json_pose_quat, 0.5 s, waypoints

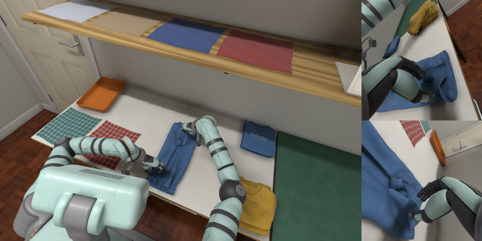R 698 -15 880, 31 -5 -95, 19 98 1, 32, tips 13 17 104, 18 61 106, 4 62 105. L 431 55 874, 0 0 -100, -48 88 0, 38, tips 13 -14 105, 18 -64 105, 3 -65 105. Base. Camera 103 -170 1641, 64 22 -74, 38 -92 5
{"right": {"position": [0.698, -0.015, 0.880], "rotation": [0.160, 0.097, 0.982, -0.009], "gripper": 0.032, "thumb": [0.013, 0.017, 0.104], "index": [0.018, 0.061, 0.106], "middle": [0.004, 0.062, 0.105]}, "left": {"position": [0.431, 0.055, 0.874], "rotation": [0.001, -0.246, 0.969, 0.000], "gripper": 0.038, "thumb": [0.013, -0.014, 0.105], "index": [0.018, -0.064, 0.105], "middle": [0.003, -0.065, 0.105]}, "base": [0.000, 0.000, 0.000]}

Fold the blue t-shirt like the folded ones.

{"right": {"position": [0.687, -0.025, 0.888], "rotation": [0.138, 0.131, 0.982, 0.017], "index": [0.018, 0.062, 0.105]}, "left": {"position": [0.432, 0.065, 0.874], "rotation": [0.002, -0.300, 0.954, 0.001]}}
